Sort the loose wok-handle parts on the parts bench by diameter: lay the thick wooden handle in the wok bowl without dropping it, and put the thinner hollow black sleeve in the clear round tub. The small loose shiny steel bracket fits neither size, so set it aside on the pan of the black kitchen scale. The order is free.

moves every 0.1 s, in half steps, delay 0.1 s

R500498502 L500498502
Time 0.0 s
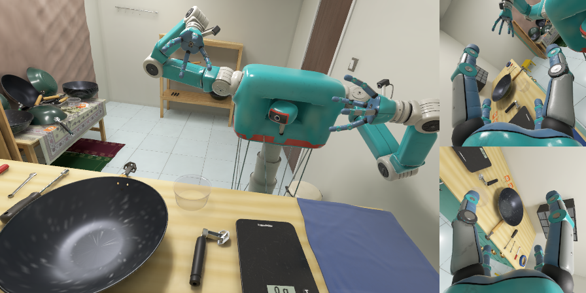C529 R478529435498550413405473486126t500427623i572500623m500572623r428500623e434550512 L588542400405508530530504595126t500573623i573500623m500427623r427500623e671595416

Re499504492
Re494512479
Re495510469
Re495510465
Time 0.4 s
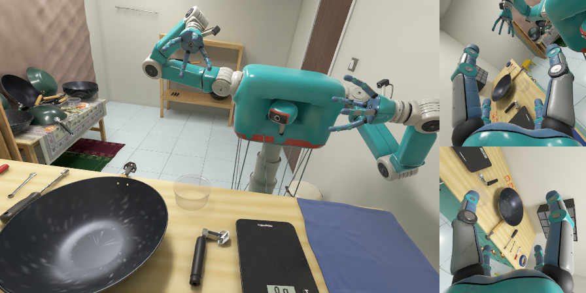C529 R477529435498550413405473486126t500427623i572500623m500572623r428500623e433552508 L588542400405508530530504595126t500573623i573500623m500427623r427500623e671595416

R502498500e494512463
Re495510465
Re497508468
Re495514465
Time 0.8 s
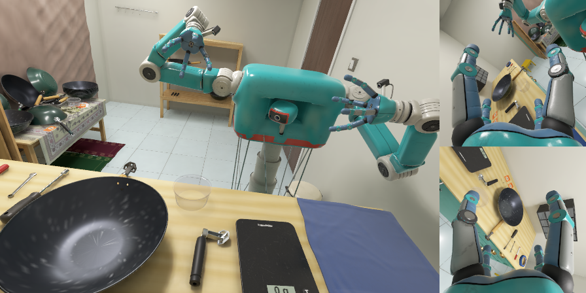C529 R478529435498550413405473487126t500427623i572500623m500572623r428500623e432554501 L588543400405508530530504595126t500573623i573500623m500427623r427500623e671595416

Re497510466
Re498510464
Re500508462
R502498502e498510462
